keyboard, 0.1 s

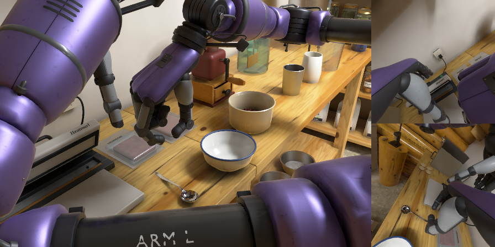R -63 477 741, 2 100 1, -82 2 -57, 9, tips 30 57 196, 31 107 198, 11 76 130, -18 71 116, -37 68 105. L -245 365 720, 0 100 0, 77 0 -64, 168, tips 26 19 216, 37 -182 218, 7 -183 219, -22 -184 213, -49 -181 180. Camera 613, -2 50 86, 100 3 0

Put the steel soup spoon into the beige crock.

R> a2 f9 s5 q2
